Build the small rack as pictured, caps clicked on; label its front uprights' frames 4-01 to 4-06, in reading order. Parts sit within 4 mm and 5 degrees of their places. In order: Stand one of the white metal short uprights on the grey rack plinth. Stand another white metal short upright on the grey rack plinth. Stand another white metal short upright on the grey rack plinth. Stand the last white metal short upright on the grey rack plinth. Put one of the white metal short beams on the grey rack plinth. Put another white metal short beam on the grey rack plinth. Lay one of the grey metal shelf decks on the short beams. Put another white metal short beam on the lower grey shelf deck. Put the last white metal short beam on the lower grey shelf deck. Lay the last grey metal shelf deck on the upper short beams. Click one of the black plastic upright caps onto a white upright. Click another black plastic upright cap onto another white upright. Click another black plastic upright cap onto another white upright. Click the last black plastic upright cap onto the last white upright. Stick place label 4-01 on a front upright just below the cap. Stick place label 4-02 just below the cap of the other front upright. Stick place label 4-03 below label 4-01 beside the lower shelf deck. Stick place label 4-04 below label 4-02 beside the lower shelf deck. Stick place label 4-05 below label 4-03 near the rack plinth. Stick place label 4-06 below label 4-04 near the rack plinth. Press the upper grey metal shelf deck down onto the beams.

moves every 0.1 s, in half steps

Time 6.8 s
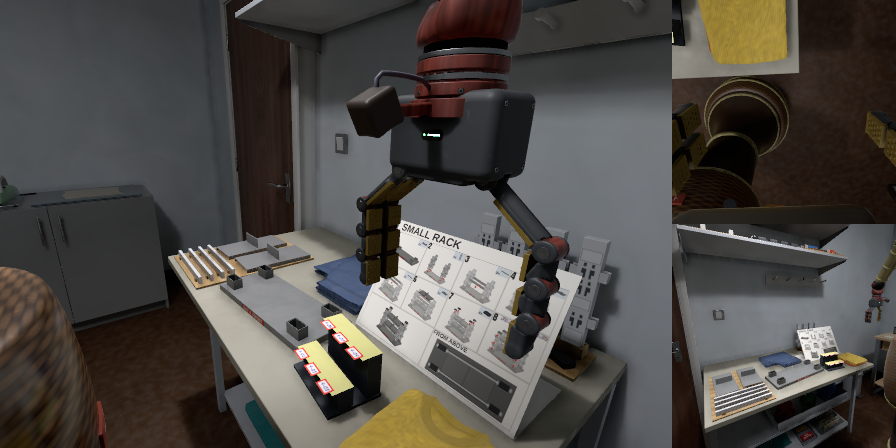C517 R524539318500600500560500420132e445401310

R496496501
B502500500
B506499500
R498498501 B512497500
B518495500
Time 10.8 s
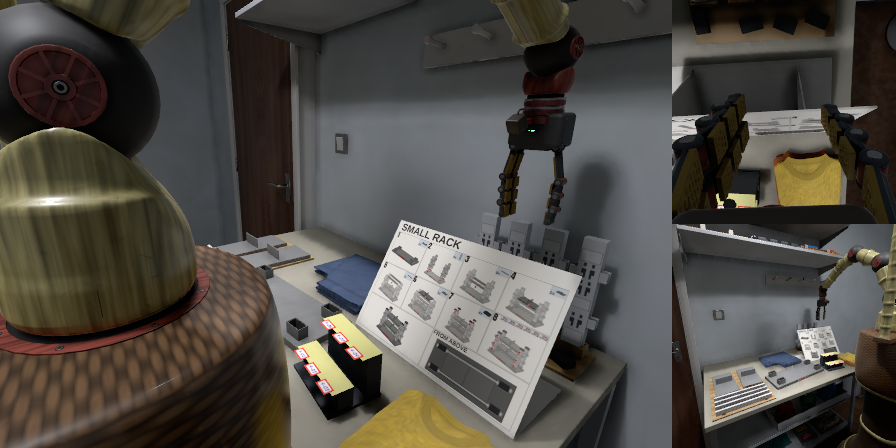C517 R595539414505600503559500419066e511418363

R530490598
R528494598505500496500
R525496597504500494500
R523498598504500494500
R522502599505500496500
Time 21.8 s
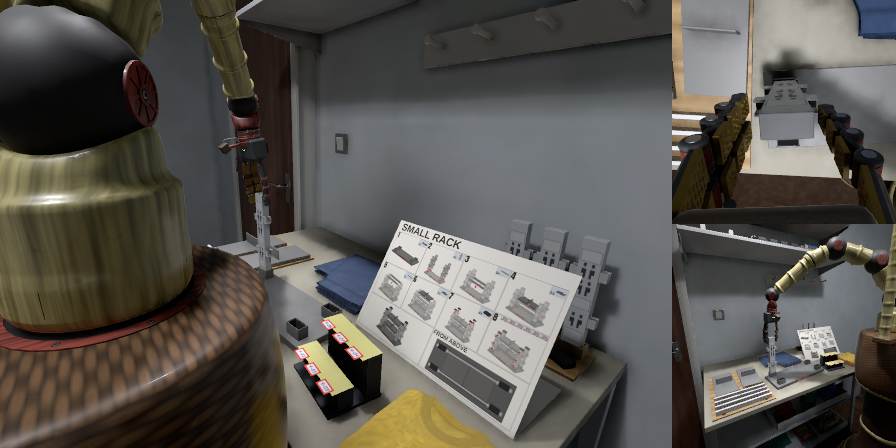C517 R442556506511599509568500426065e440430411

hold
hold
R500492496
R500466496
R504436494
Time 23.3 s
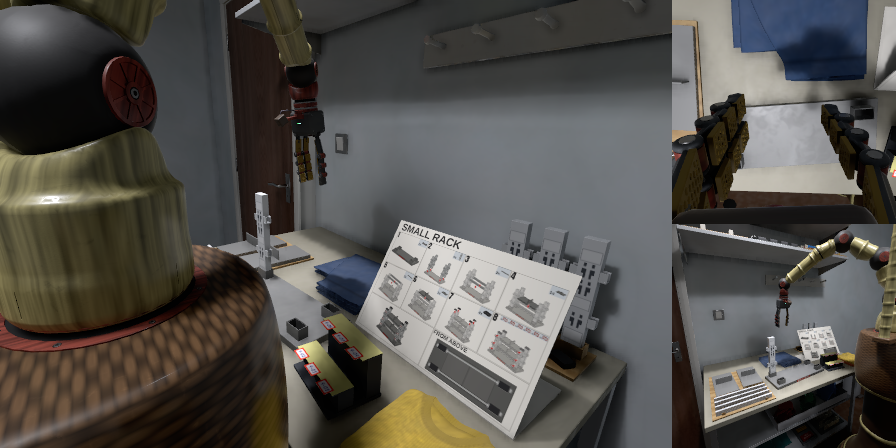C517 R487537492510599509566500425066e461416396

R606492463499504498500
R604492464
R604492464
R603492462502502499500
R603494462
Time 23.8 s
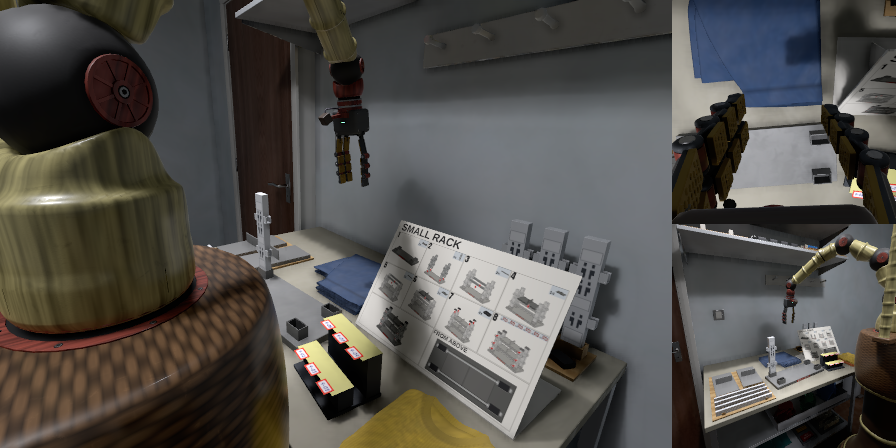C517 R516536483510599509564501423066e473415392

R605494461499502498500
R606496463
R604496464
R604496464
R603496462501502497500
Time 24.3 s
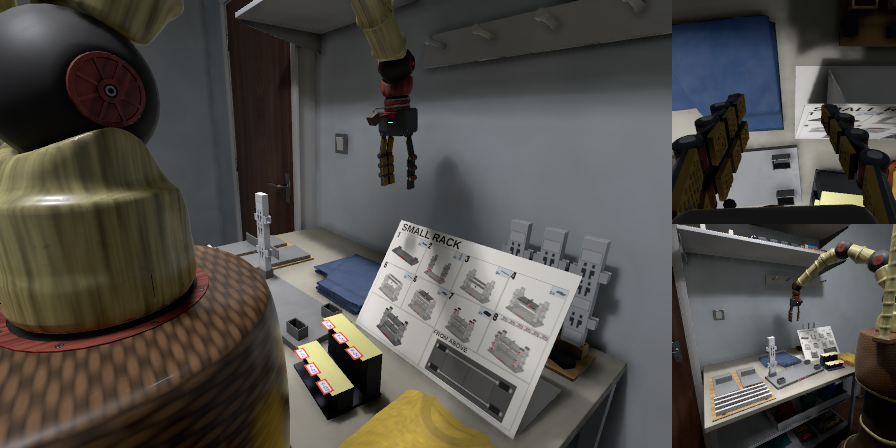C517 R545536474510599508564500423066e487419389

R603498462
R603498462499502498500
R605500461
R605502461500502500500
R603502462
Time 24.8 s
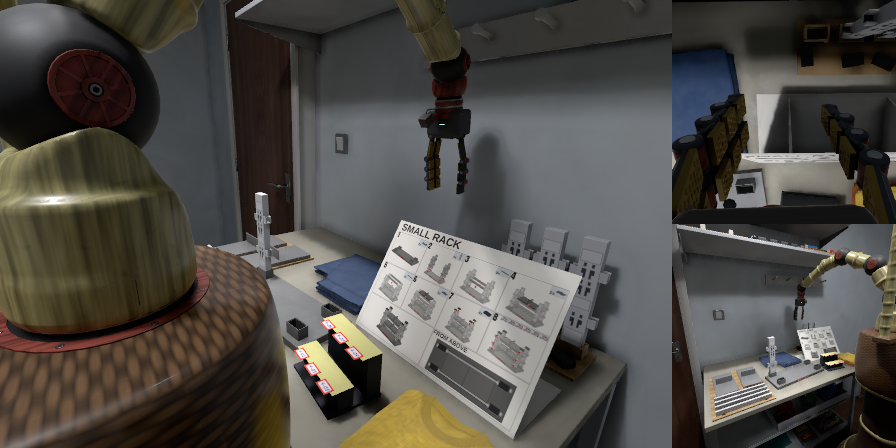C517 R573537465510599508562500422066e502425387

R604502464501502497500
R603502462501504497500
R603504462
R603504462
R598512464
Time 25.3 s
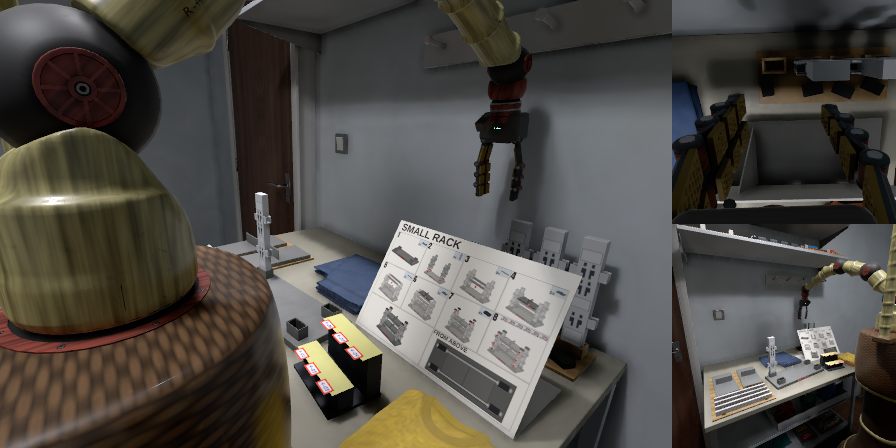C517 R602539456510599508561501421066e518438385

R576530470499502498500
R552544479
R523530487
hold
R495494498501500497500
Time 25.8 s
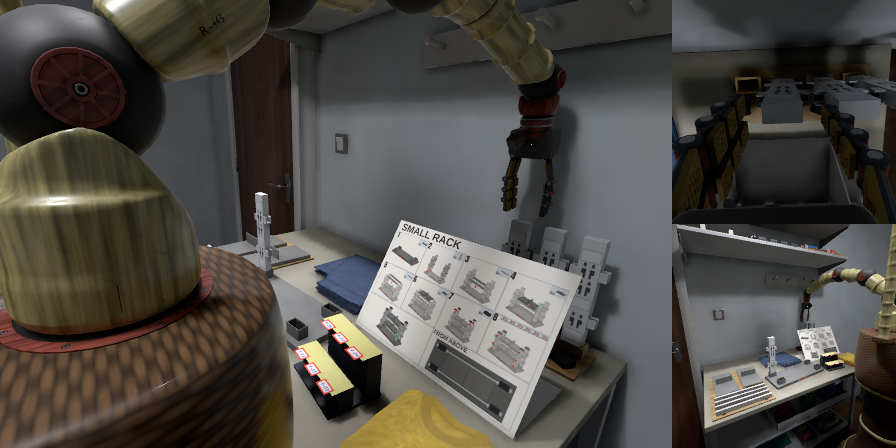C517 R615546451510599508560500420066e526448384

hold
R497502499
R499518498
R497538499502500499500
R497544497
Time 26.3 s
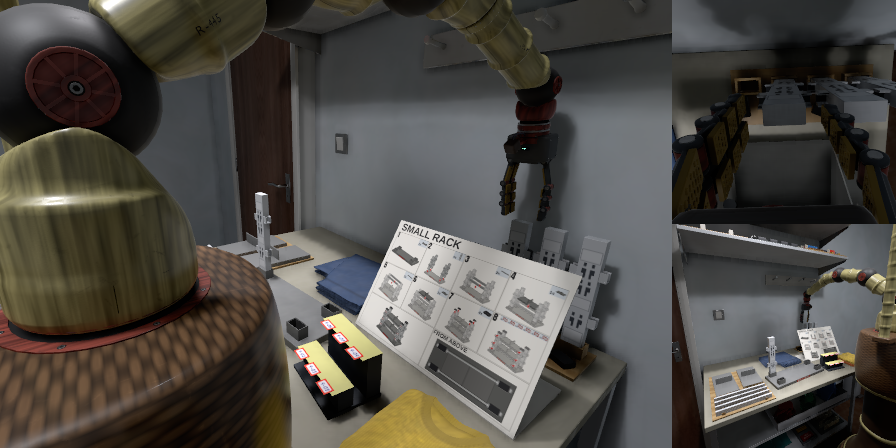C517 R615551452511599508560500420066e526450385

R497540497
R497536497
R496534495
R499518496
hold
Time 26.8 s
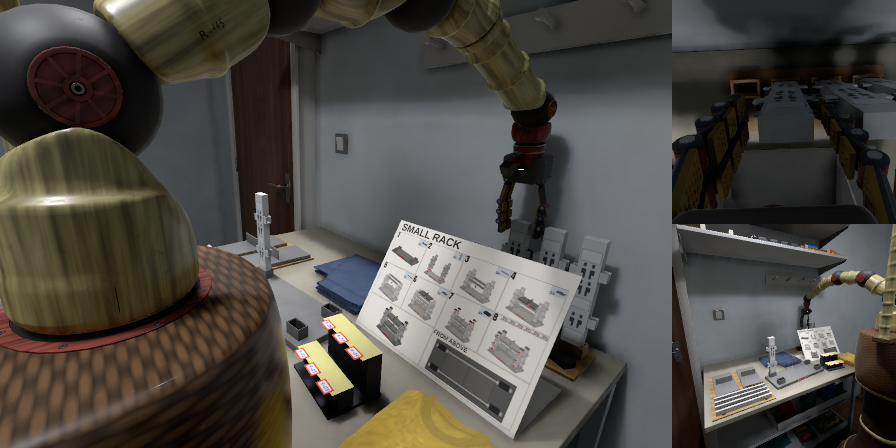C517 R615561452511599509560500420067e527454386

hold
R498496494500500500464
hold
hold
hold
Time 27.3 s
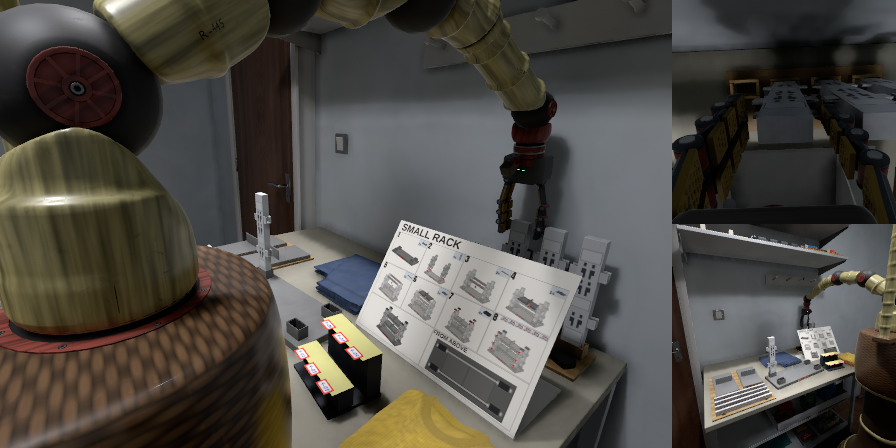C517 R615561452511599509560500420065e527454386

hold
hold
hold
hold
hold
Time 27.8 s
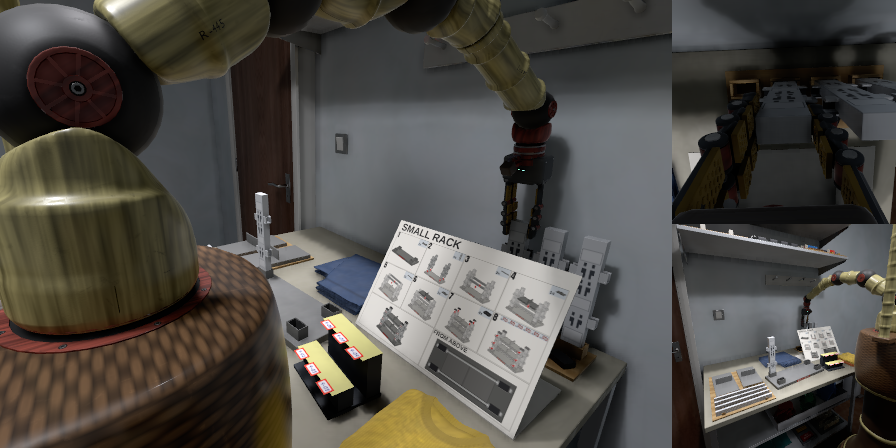C517 R615561452511599509560500420042e527454386

hold
R499490496
R499466496
R497436497
R490416502
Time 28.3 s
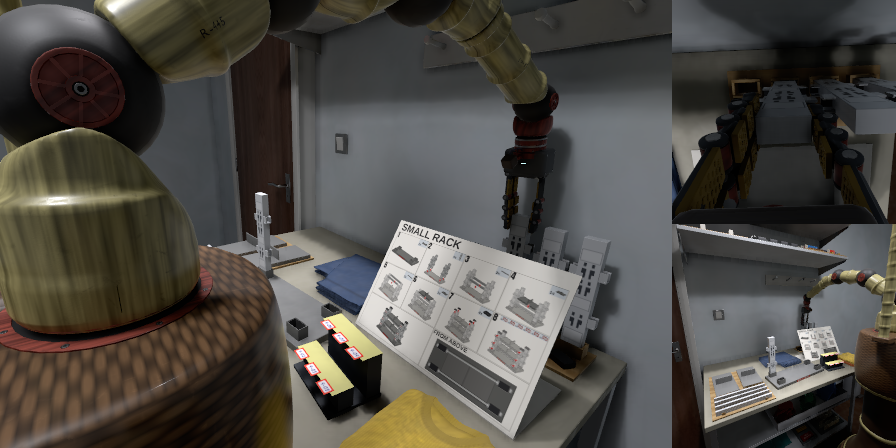C517 R615555452511599509560500420041e526451385

R478416510
R452438531
R426462549
R412484561498498501500
R410492563
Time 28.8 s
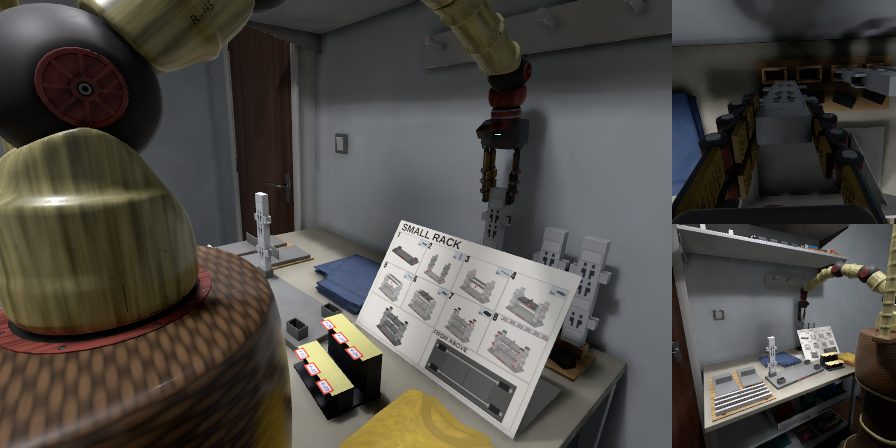C517 R600542462511599508561500420041e517440388

R412498561501498502500
R413496558
R411496552
R408494551500498500500
R405490548
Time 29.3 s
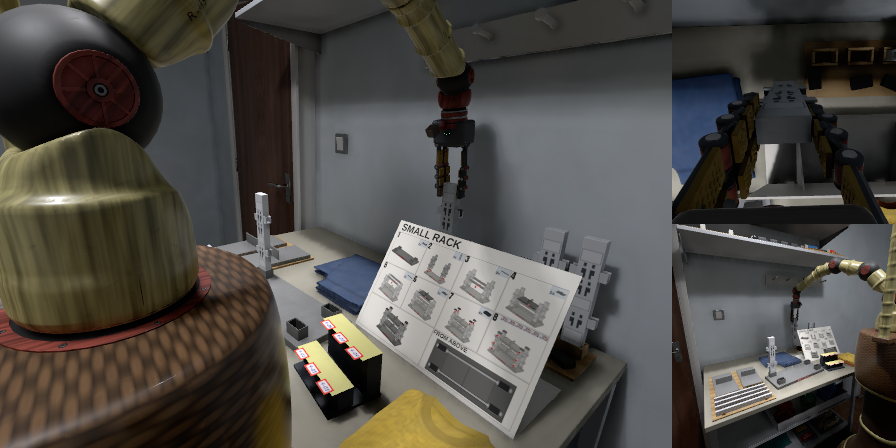C517 R576542478511599508562500421041e504436396

R403488542500498500500
R399484533501498502500
R397480521501496502500
R398470501
R399466482501498502500
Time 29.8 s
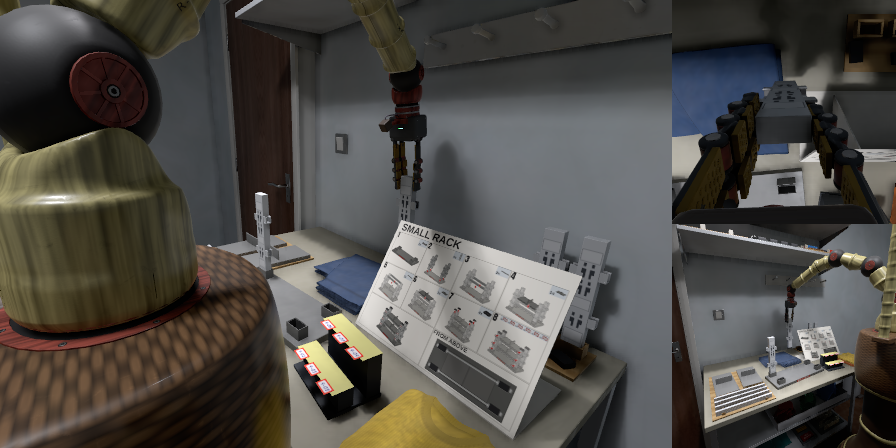C517 R548539486511599508563499423041e490427397

R404464465501498502500
R407468449
R411474439498498501500
R416482433498496501500
R422494427499496503500
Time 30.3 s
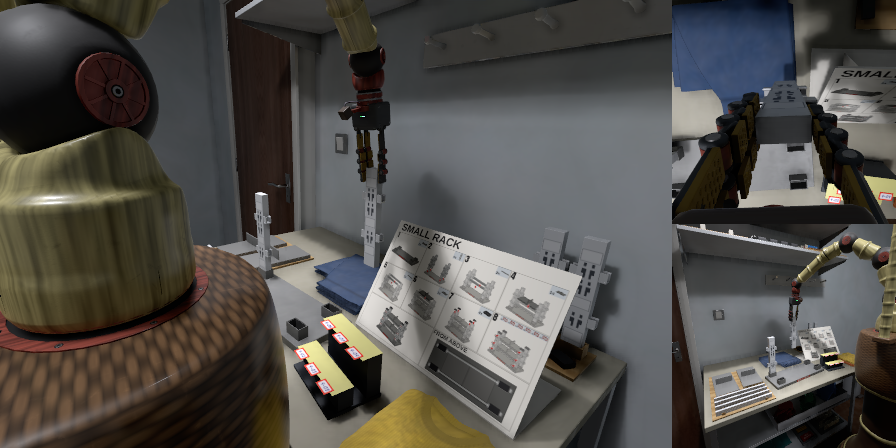C517 R523532474512599510565500424041e475411384

R424502422
R429508418499498503500
R433512416498498501500
R436520419498498501500
R443528427
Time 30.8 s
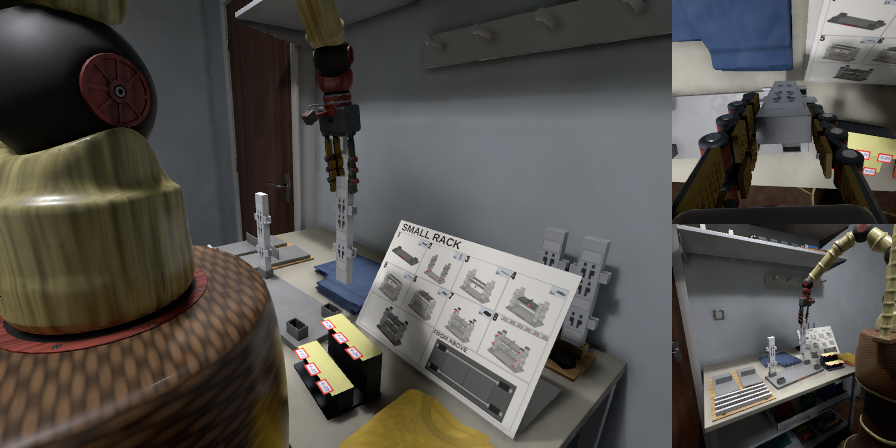C517 R504536453511599510567500426041e464402370

R459540447496498501500
R476546469
R491532486
R499508496
hold
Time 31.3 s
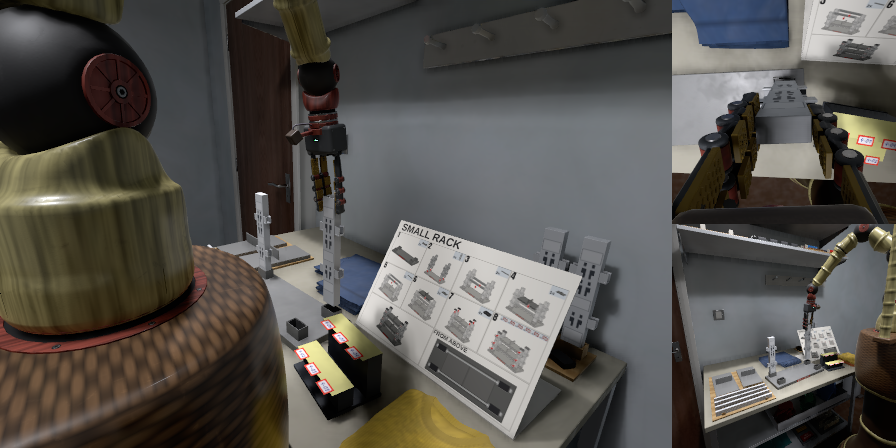C517 R498546446510599509567499426041e463403370

hold
hold
hold
R500508500
R501518504
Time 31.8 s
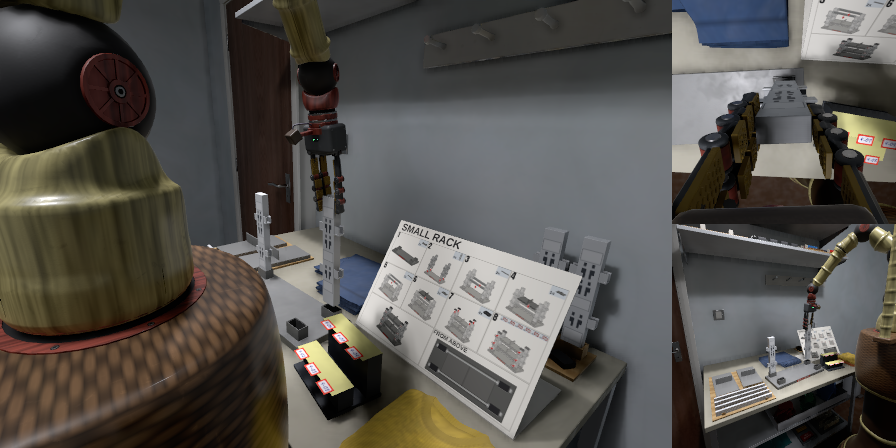C517 R498546445510599509567500426041e463403370

R501520502
R502514499
R500516496
R498520494
R499528496
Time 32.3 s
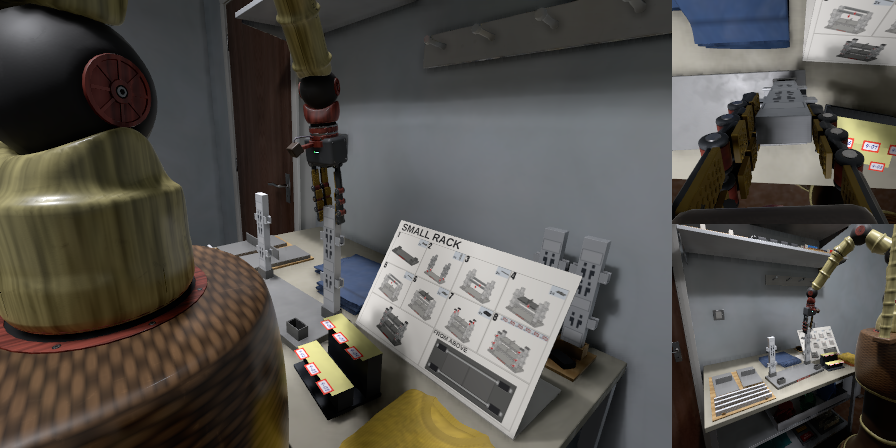C517 R498553446510599509567499426041e465406374

R499530496
R499520496
hold
hold
hold
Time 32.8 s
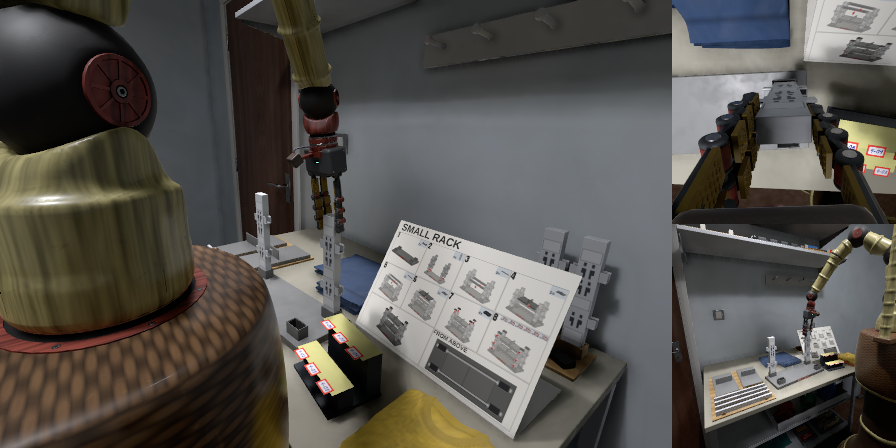C517 R498557446511599509567499426041e466408377

hold
hold
hold
R500500496501500502525
hold
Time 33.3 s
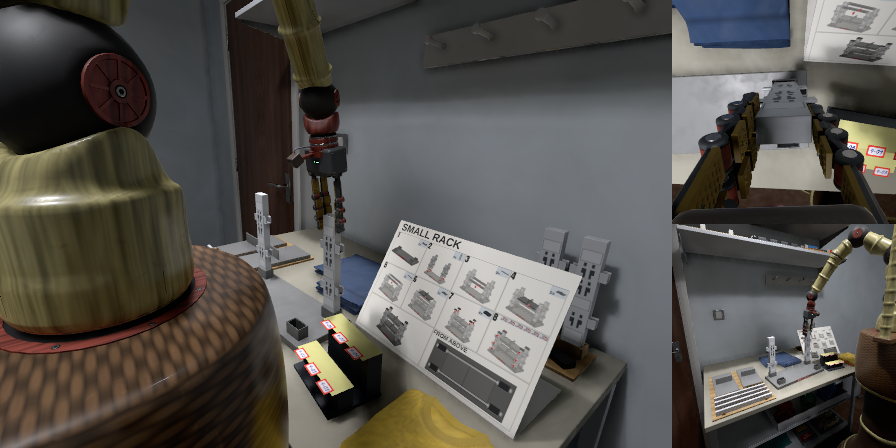C517 R498557446510599509567500426041e466408377

hold
R497500497500500500500
R499496498
hold
hold
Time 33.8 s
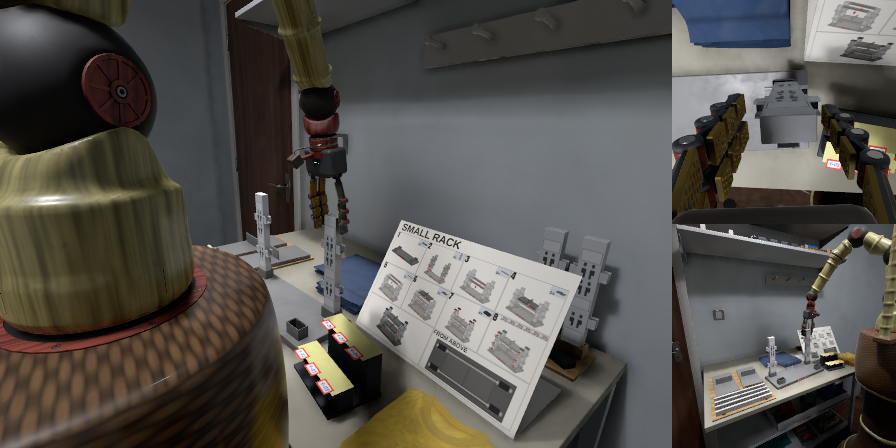C517 R498558446510599509567500426067e466409377

hold
R499492496
R499466498
R504438499
R522424496
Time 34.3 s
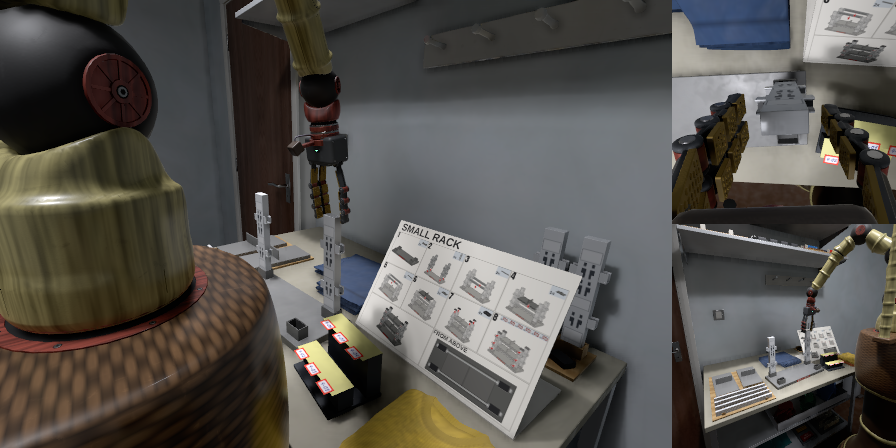C517 R499549446510599509567500426067e465405373

R547430493500502500500
R578450497
R599474495500502500500
R609486496500502500500
R609486494
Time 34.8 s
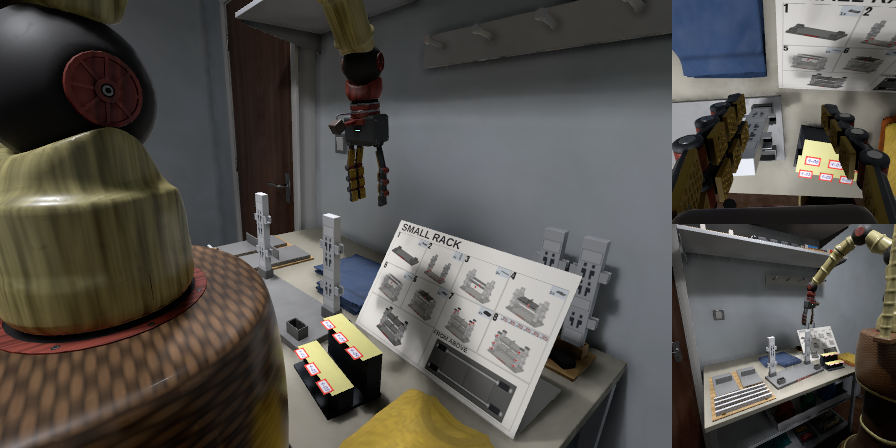C517 R523540445509599509566501425067e472404370

R605484491499502498500
R603484490499504498500
R605486489
R607488488501502497500
R607490488501502497500
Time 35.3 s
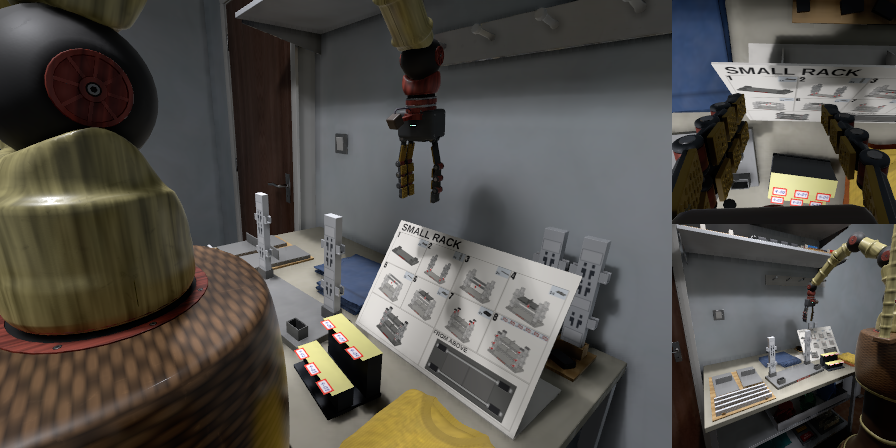C517 R552537444510599509565501424067e486409372

R607488488
R606488486499502498500
R605488484
R604492483501502497500
R605496484501504497500
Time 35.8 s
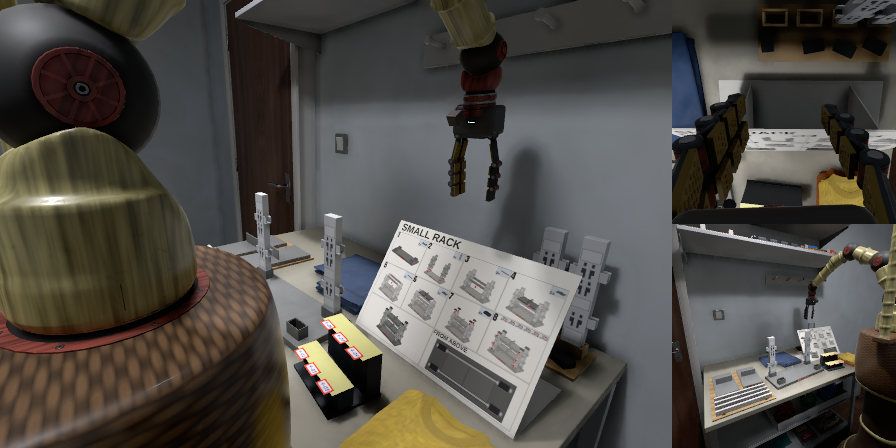C517 R581535441510599509563501423067e501417373

R605500484
R606502486499502498500
R605508484
R605512484501504497500
R603516485
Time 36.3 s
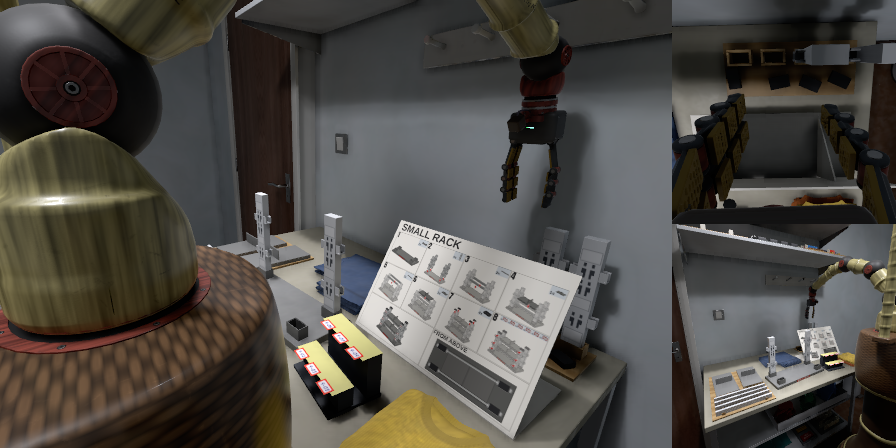C517 R611538438510599508561500421067e519432375

R599520485501502497500
R578534486501502497500
R554542491
R526528495
hold
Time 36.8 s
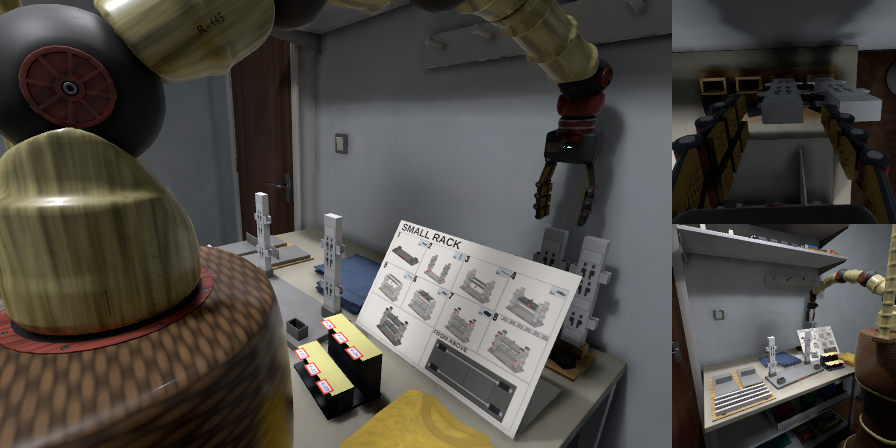C517 R627547436510599508561501420067e532450376

hold
hold
hold
hold
R500500500
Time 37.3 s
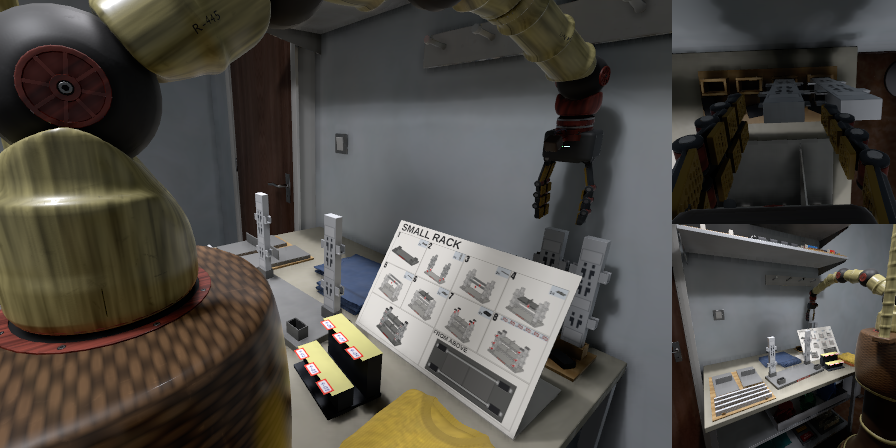C517 R627547436511599509561500420067e532449376

R497500499
hold
hold
hold
hold
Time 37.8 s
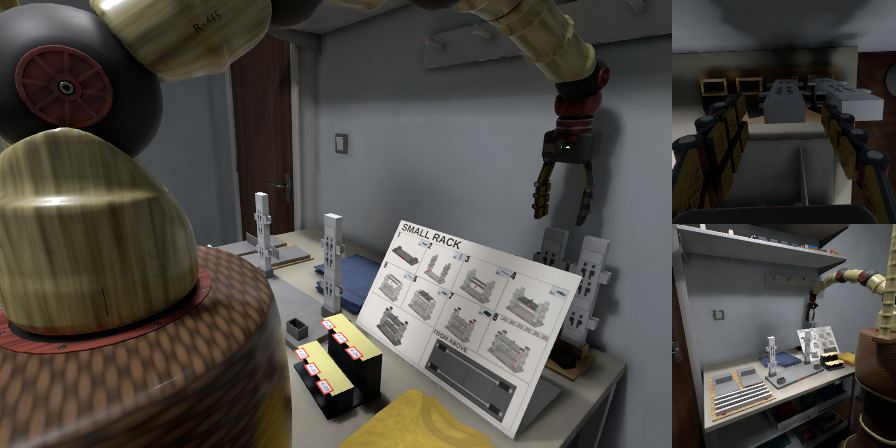C517 R627547436511599509561500420067e532449377

R497516499500502500500
R497536497
R497544497
R499538496
R497534497
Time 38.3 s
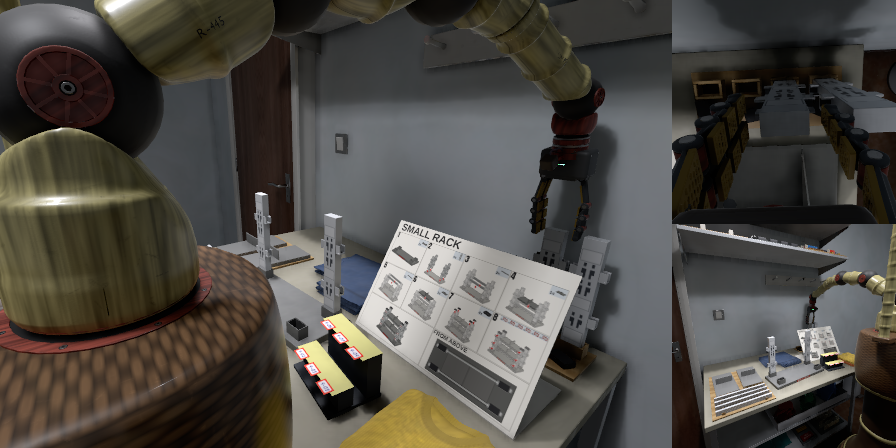C517 R627557436511599508560500420067e533454377

R497530497
R497518497
hold
hold
R497496497500500500464
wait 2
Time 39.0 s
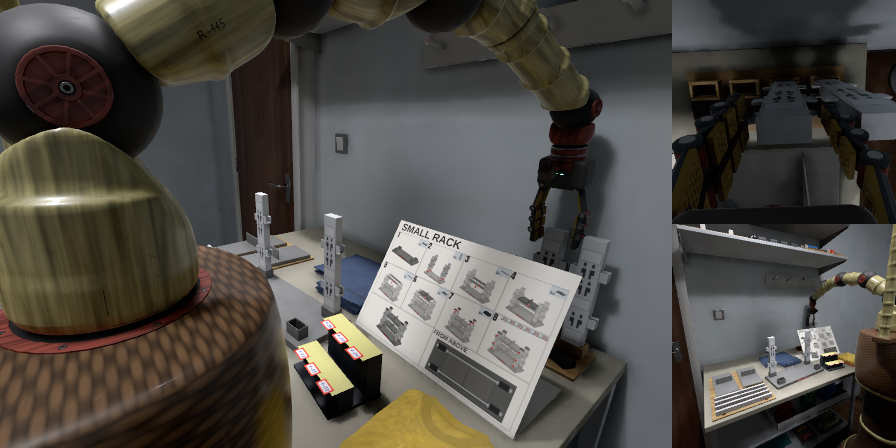C517 R627561436511599508560500420067e534456378

hold
hold
hold
hold
hold
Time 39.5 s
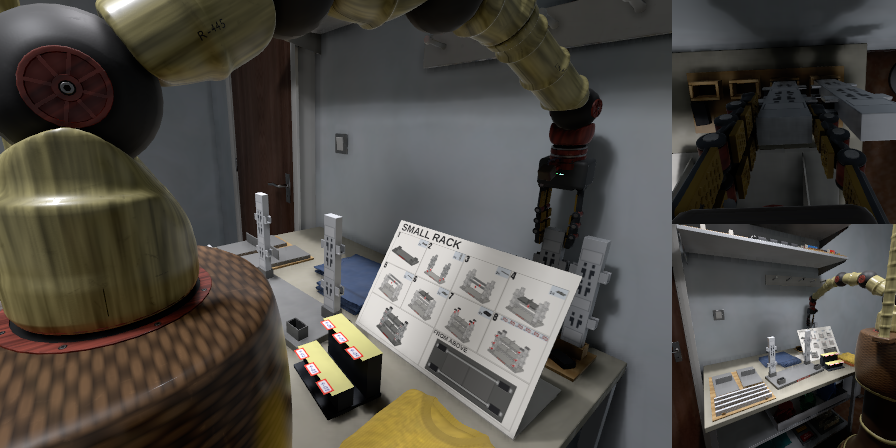C517 R627561436511599508560500420042e534456378

hold
hold
R497490499
R497466499
R497436499
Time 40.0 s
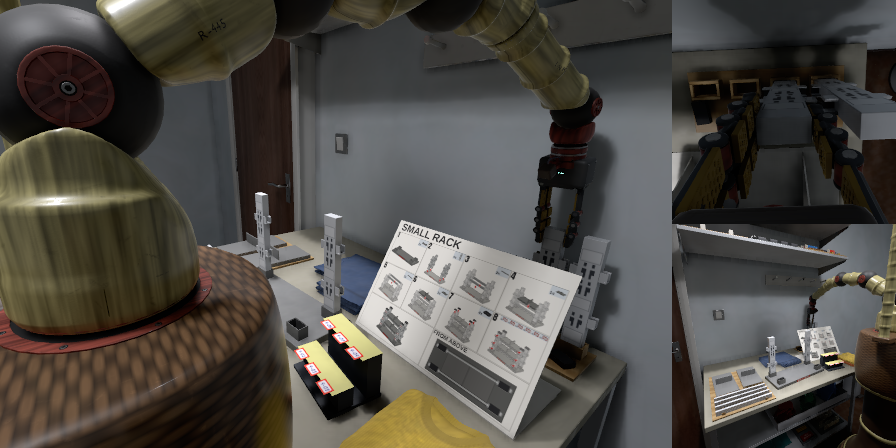C517 R627559436511599508560500420041e533455378

R488414502
R474412512502498499500
R450428531
R426452549
R413474558
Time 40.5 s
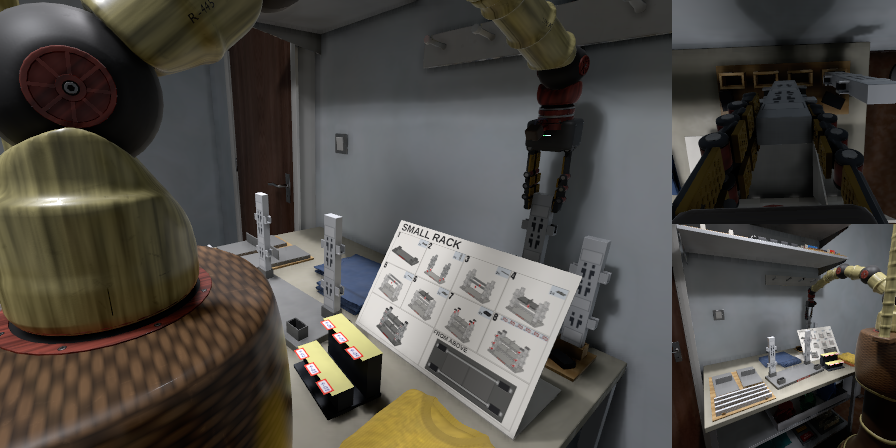C517 R617541442511599509561500420041e525441379

R410484561498498501500
R409488559
R410488557
R410488557
R410486557501498502500
